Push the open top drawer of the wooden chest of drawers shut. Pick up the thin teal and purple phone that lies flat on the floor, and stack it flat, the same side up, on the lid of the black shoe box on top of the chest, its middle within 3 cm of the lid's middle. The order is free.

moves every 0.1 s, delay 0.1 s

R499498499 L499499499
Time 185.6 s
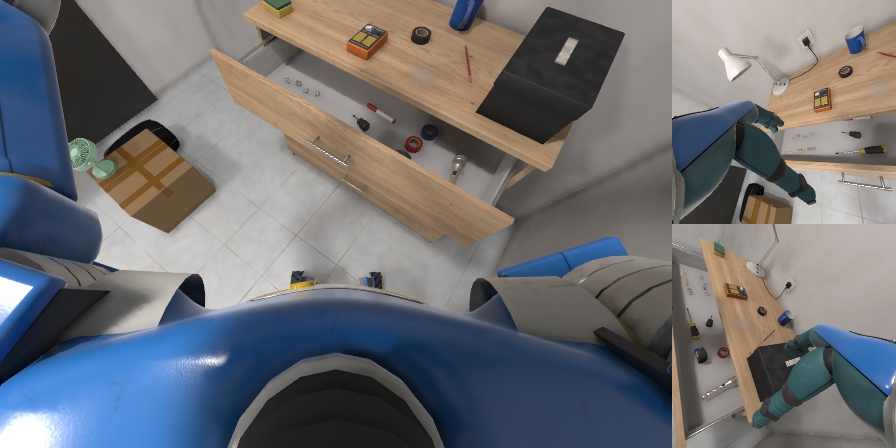C569 R604536338500600500501500600096t515488623i521606624m504606625e631518241 L490542379500600500499500400096t515512623i521394624m504394625e418526323 E501569

E506490
E521465
E540434
E553411
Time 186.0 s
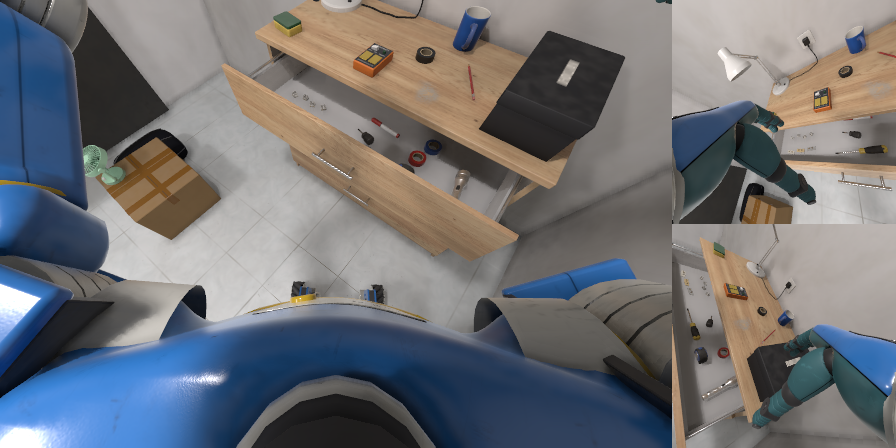C565 R608537331500600500506500600096t515488623i521606624m504606625e631519233 L496543378500600500494500400096t515512623i521394624m504394625e423527325 E504564

E554408
E543427
hold
hold
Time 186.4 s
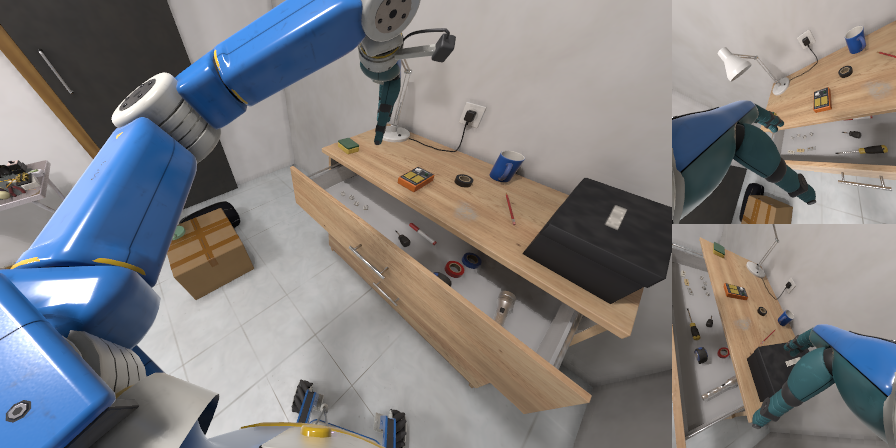C544 R626542302500600500527500596096t515488623i521606624m504606625e627525201 L527548371500600500473500404096t515512623i521394624m504394625e443532335 E516543

hold
hold
hold
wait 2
L498519491504503497500
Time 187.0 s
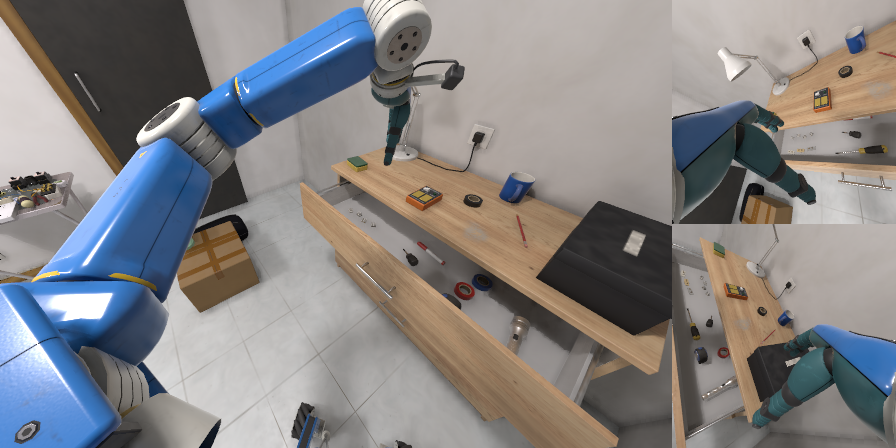C542 R628543298500600500529500596096t515488623i521606624m504606625e627526197 L530549370500600500471500404096t515512623i521394624m504394625e446533336 E517541

L498541483507507495500
L497552480509509494500
L497551481509508493500
L498551480508508493500
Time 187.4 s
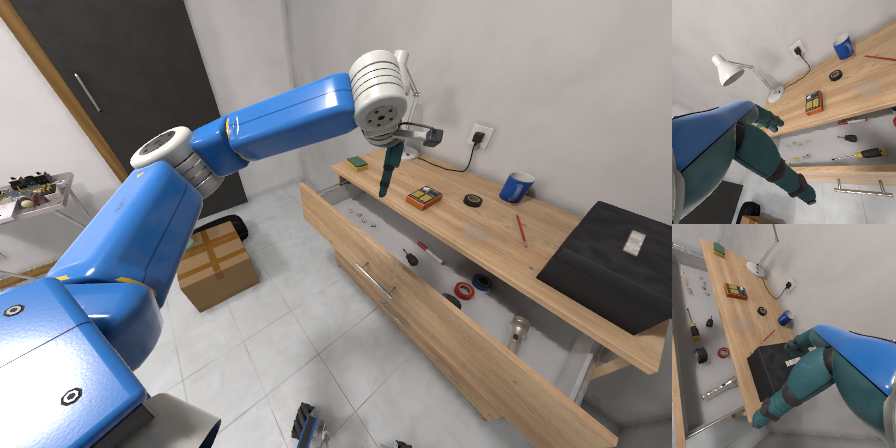C542 R628543298500600500529500596096t515488623i521606624m504606625e627526197 L530566364507599510462512408096t515512623i521394624m504394625e437543336 E517541

L499551479508509494500e477534495
Re500500501 L499550480508509494500e479532492
L498551480508508494500e480535491
L498550480509508493500e482538488
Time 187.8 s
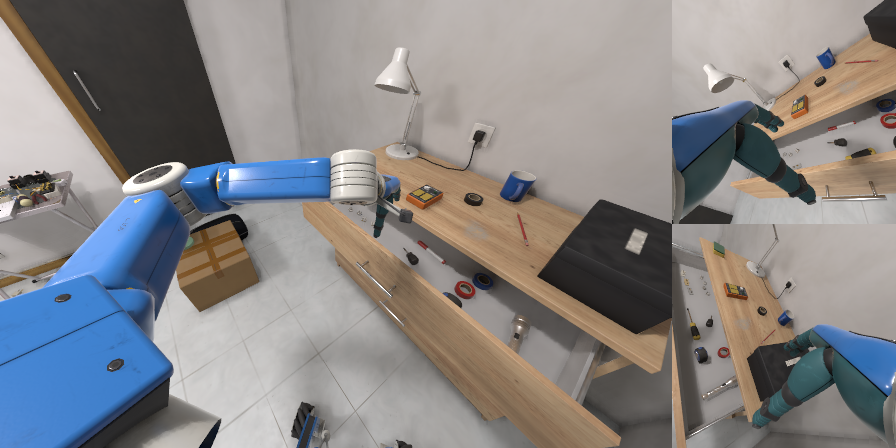C542 R628542298500600500529500596096t515488623i521606624m504606625e627526198 L530587356518596521453527416096t515512623i521394624m504394625e427557334 E517541

L498552480509508494500e483540487
L498551480509509494500e483539484
L498552481508509494500
L498552480508508493500
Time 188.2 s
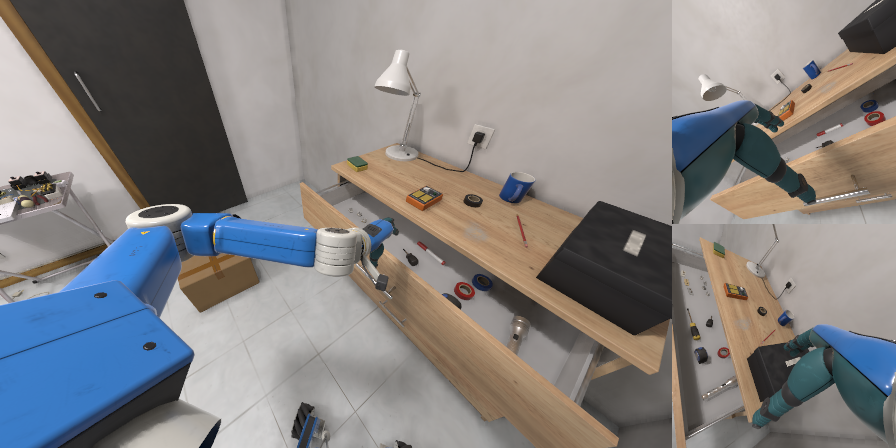C542 R628543298500600500529500596096t515488623i521606624m504606625e627526198 L530609348529591530446541427096t515512623i521394624m504394625e420573329 E517541

L498552480509508493500
L499551481509509493500e487539472
L499551482509508494500e489536471
L499551481509508494500e491538466
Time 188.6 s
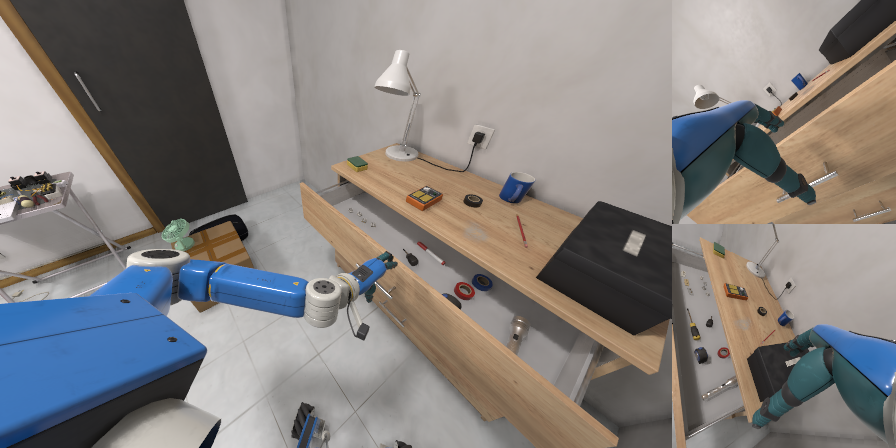C542 R628543298500600500529500596096t515488623i521606624m504606625e627526198 L531632341542583536442555440096t515512623i521394624m504394625e414591318 E517541

L499549482509508494500e494537464
L503542488508507494500e500531471
L509531496506506496500
L518516507
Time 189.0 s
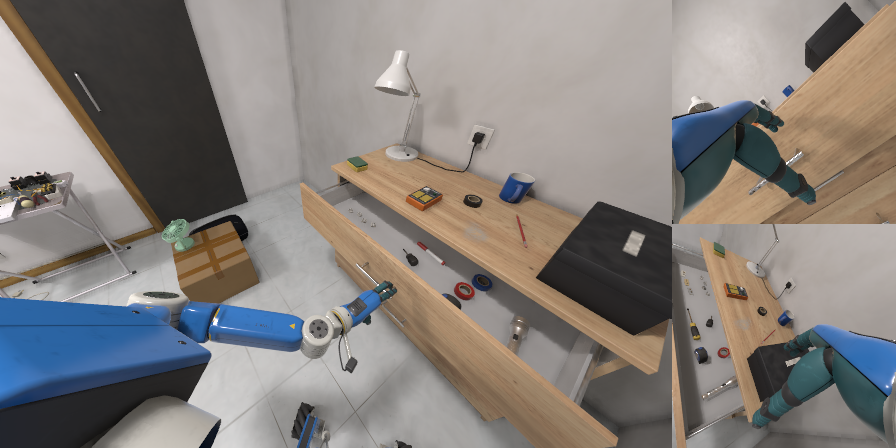C542 R628543298500600500530500596096t515488623i521606624m504606625e627525198 L532651335552575541441566453096t515512623i521394624m504394625e412607304 E517541

L523505516501501499500
L522499517
L517498514
L516497512
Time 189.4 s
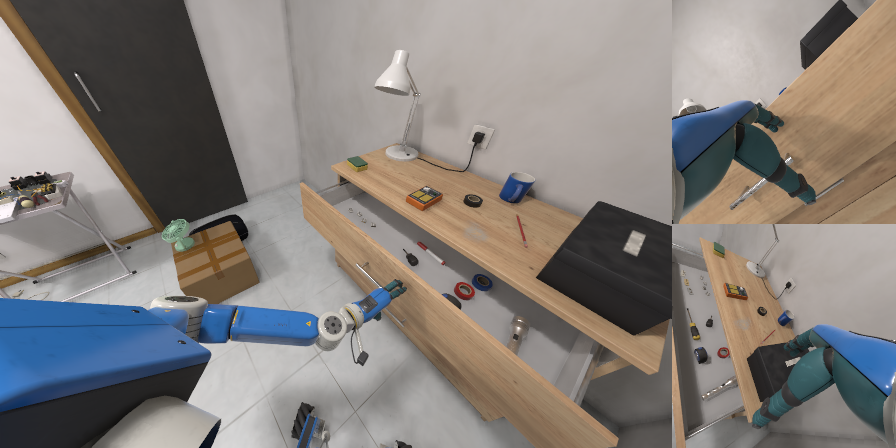C542 R628543298500600500529500596096t515488623i521606624m504606625e627525198 L541655340554574541441567455096t515512623i521394624m504394625e420611304 E517541

L517498514
L521499517e524498512
L527500522i501495498m500495499e529497515
L531501525i501493498e532497515
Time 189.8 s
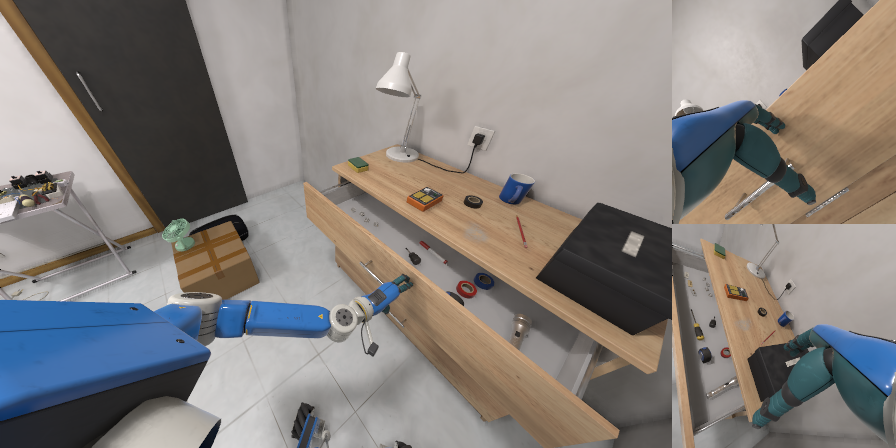C541 R628543298500600501529499596096t515488623i521606624m504606625e628526199 L549654346555573541442569456096t515512623i521400626m504398626e428612308 E517541

L533501526i501492497m500493499e535496514
L534500527i501492497m500493499e537495514
L535500527i501492497m500493499e538494512
R501500500 L535499527e540494510
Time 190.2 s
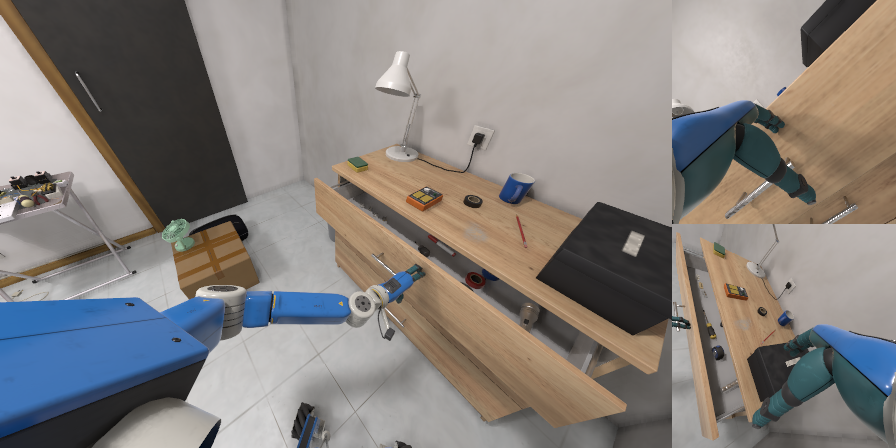C542 R628543298500600500530500596096t515488623i521606624m504606625e628525198 L561654355555573541442569456096t515512623i521397625m505396625e440612312 E517541

L535499527i500492497m499493499e541493508
L534499527m499493500e542492506
L533499526m499492500
L527498522
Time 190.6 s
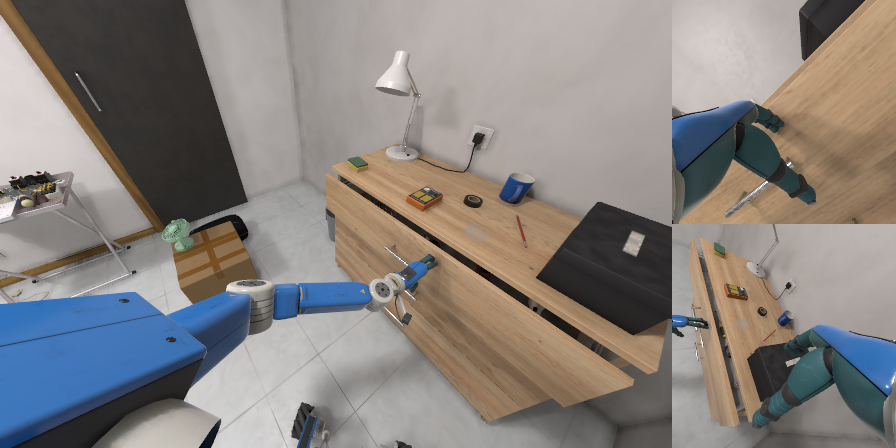C542 R628543298500600500529500596096t515488623i521606624m504606625e628526198 L574654365555573541442568456096t515512623i521396624m505395625e456610314 E517541

L522499518
L519498516i500496498m499492499
L517498514i500497499
L512499510i500499499m499491498
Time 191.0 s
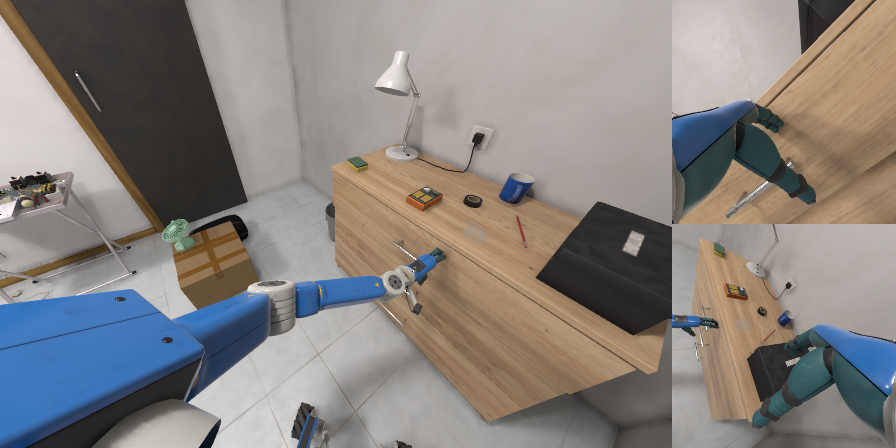C542 R628543298500600500529500596096t515488623i521606624m504606625e627526198 L582654371554573541442568456096t515512623i521395624m504396626e467609313 E517541

Li500500501m499490498
Li500502501m499490498
Li500504501m499489498
L503499504i500504501
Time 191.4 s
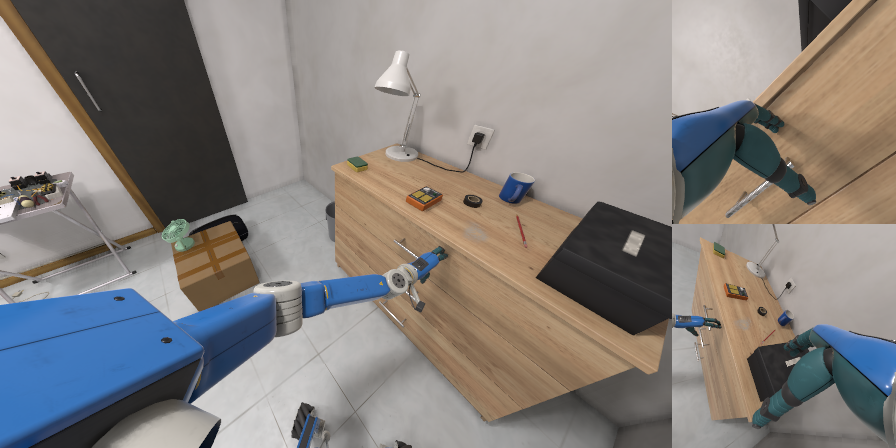C542 R628543298500600500529500596096t515488623i521606624m504606625e627526198 L583654372554573541442568456096t515512623i521397625m504396626e471608312 E517541

L505499506i500499500m499488498
L508499508i500496500
Li500495499m498486498
L507501507i500492498m498484498
